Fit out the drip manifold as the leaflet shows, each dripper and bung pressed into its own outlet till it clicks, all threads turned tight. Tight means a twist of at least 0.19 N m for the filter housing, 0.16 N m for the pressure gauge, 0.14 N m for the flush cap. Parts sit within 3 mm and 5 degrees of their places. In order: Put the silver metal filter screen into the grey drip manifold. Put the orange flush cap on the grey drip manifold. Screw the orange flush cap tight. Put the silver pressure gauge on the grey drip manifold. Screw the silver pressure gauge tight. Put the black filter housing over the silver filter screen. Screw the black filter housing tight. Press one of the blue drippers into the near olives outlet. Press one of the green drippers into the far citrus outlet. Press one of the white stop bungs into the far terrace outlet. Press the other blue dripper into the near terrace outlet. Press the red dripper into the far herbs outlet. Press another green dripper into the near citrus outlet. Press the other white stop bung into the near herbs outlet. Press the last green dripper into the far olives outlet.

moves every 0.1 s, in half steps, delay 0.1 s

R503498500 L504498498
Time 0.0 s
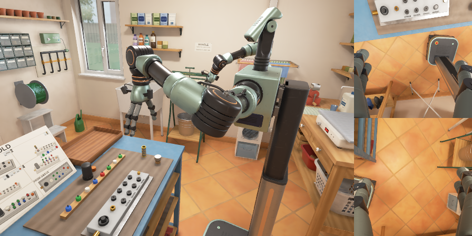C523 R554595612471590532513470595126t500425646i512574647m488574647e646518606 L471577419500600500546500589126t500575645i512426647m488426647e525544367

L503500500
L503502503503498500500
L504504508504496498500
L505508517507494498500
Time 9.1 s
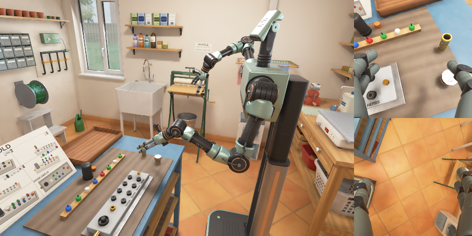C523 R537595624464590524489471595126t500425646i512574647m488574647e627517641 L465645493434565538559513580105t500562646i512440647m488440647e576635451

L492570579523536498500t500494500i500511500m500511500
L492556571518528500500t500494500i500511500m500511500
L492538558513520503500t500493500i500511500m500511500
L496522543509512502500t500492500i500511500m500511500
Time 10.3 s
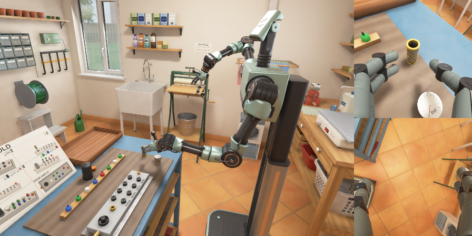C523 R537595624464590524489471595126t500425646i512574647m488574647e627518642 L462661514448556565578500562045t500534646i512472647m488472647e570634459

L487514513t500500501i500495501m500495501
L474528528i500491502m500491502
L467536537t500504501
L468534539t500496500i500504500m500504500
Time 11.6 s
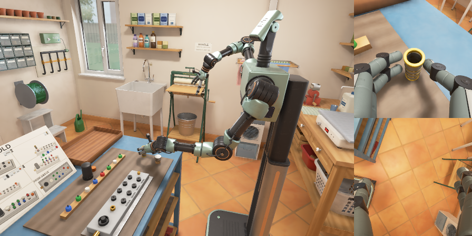C523 R537595624464590524489471595126t500425646i512574647m488574647e628518642 L453671525448556565578500562030t500523645i512477646m488477646e561630467

Lt500495500i500505500m500505500
Lt500495500i500505500m500505500
Lt500499500i500501500m500501500
Lt500496498i500503499m500502499
Lt500493497i500505498m500505498
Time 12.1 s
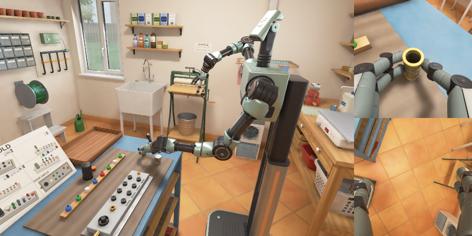C523 R537595624464590524489471595126t500425646i512574647m488574647e628518642 L453671525448556565578500562023t500520646i512480647m488481647e561630467

Lt500491497i500507498m500507498
hold
Lt500491497i500507498
hold
hold
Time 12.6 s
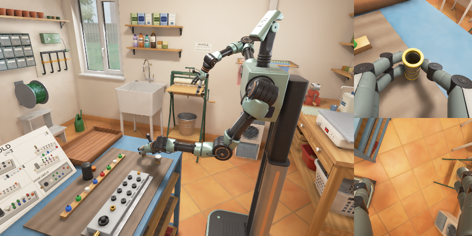C523 R537595624464590524489471595126t500425646i512574647m488574647e628518642 L453671525448556565578500562021t500519645i512481647m488481647e561630467

L500482487
L497468472498496499500
L493462442498490496500
L490462414496484492500
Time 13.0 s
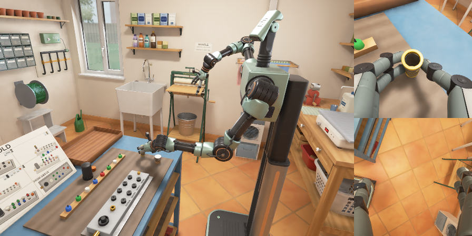C523 R537595624464590524489471595126t500425646i512574647m488574647e628518642 L453667521447557563577500564020t500519645i512481647m488481647e561630466

L486466393495478491500
L484468384493474489500
L484474384493470489500
L484474381492466491500
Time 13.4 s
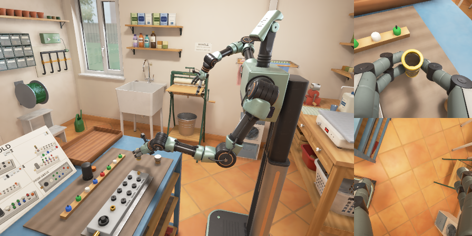C523 R537595624464590524489471595126t500425646i512574647m488574647e628518642 L449660498442563551565498576020t500519645i512481647m488481647e561631454

L484478381494462492500
L484480381495460493500
L484482384495460496500
L484484384496460499500
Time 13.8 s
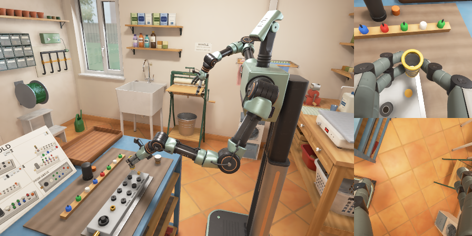C523 R537595624464590524489471595126t500425646i512574647m488574647e628518642 L445656473435569531542498591020t500519645i512481647m488481647e561629440

L484486384496458502500
L484488384495458503500
L484490384498458506500
L482490382498460509500
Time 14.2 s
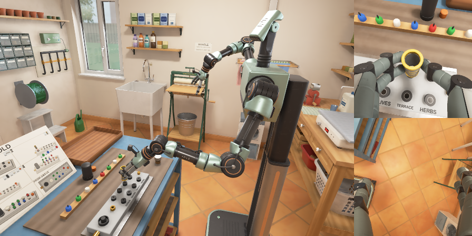C523 R537595624464590524489471595126t500425646i512574647m488574647e627518642 L441654447428569508513501599020t500519645i512481647m488481647e561626429

L484492381497462510500
L484494384498466512500
L485496385500468513500
L484498386500472513500
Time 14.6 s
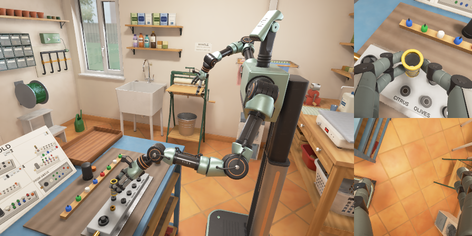C523 R537595624464590524489471595126t500425646i512574647m488574647e627518642 L437652422423563488486502599020t500519645i512481647m488481647e561621420

L487500399500478510500
L487500415500484510500
L492502431499488507500
L497502453499492504500
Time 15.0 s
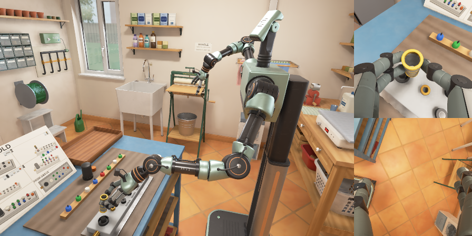C523 R537595624464590524489471595126t500425646i512574647m488574647e627518642 L434653401421557476471500596020t500519645i512481647m488481647e560617413

L499500476
hold
L503498500500498500500
hold
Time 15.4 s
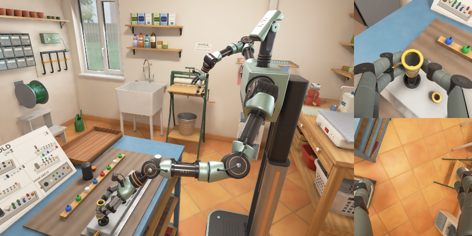C523 R537595624464590524489471595126t500425646i512574647m488574647e627518642 L433653396421556474469500595020t500519645i512481647m488481647e559615412

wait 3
L502496501
hold
hold
L503498503
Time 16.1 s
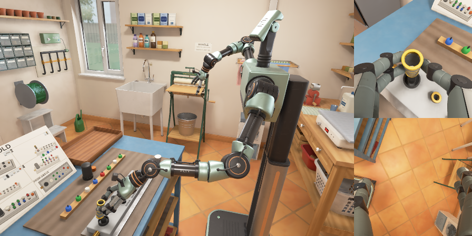C523 R537595624464590524489470595126t500425646i512574647m488574647e627518642 L433653396422556474468500595020t500519645i512481647m488481647e559616412

hold
hold
L503498500501502496500
L502498501502502488500
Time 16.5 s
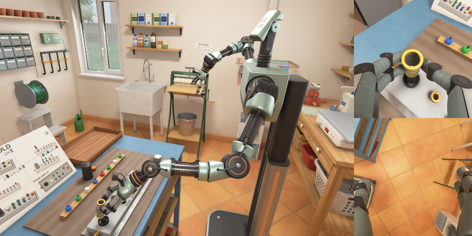C523 R537595624464590524489470595126t500425646i512574647m488574647e627518642 L433653397422556474468500595020t500519645i512481647m488481647e559616413

L500496500503500484500
L502496501502500481500
L502498501503500484500
L502504501
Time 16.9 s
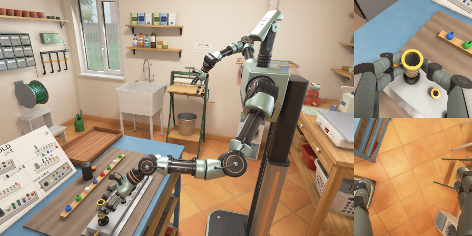C523 R537595624464590524489470595126t500425646i512574647m488574647e627518642 L433653397428565475469502595020t500519645i512481647m488481647e555614413

L503510500
L503508500
L503508500
L503510500
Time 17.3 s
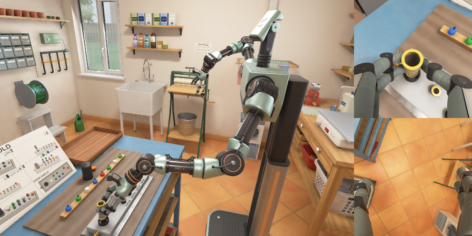C523 R537595624464590524489470595126t500425646i512574647m488574647e627518642 L433655397430567476469502595020t500519645i512481647m488481647e554614414

L503510500
L502510501
L502508501
L503508500
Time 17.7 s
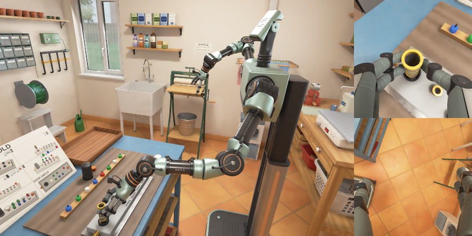C523 R537595624464590524489471595126t500425646i512574647m488574647e627518642 L433658397430567476469502595020t500519645i512481647m488481647e554615415

L503508500
L503510500
L500508500
L500510500
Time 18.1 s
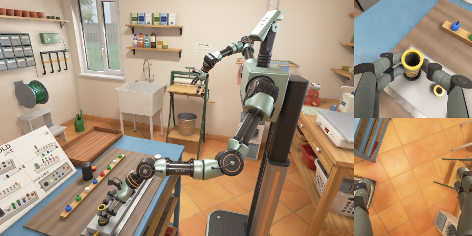C523 R537595624464590524489470595126t500425646i512574647m488574647e627518642 L433660397430567475469502595020t500519645i512481647m488481647e554615416

L503510500
L503508500t500493498m500507498
hold
L501498498
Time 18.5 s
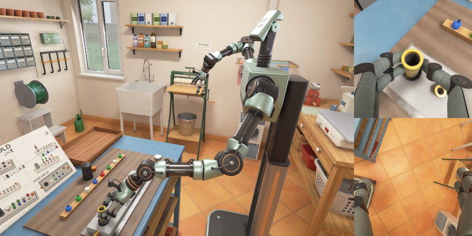C523 R537595624464590524489471595126t500425646i512574647m488574647e627518642 L433662397430567475469502595020t500518645i512481647m488481647e553615417

L503498500
hold
hold
hold
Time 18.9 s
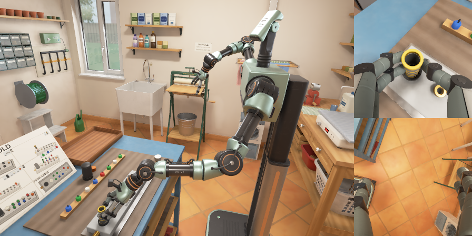C523 R537595624464590524489471595126t500425646i512574647m488574647e627518642 L433662397430567475469502595020t500519645i512481647m488481647e553615417

hold
Lt500493498m500506498
Lt500497499i500503499m500503499
Lt500501500i500499500m500499500
Lt500502500i500498500m500498500
Lt500503500i500497500m500497500
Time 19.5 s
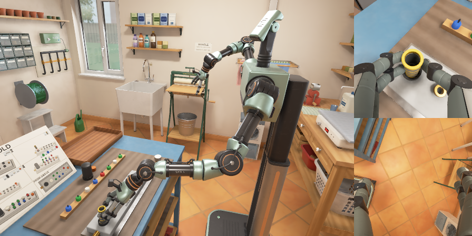C523 R537595624464590524489471595126t500425646i512574647m488574647e627518642 L433662397430567475469502595022t500519646i512481647m488481647e553615417

Lt500504500i500496500m500496500
Lt500507500i500493500m500494500
Li500495500
hold
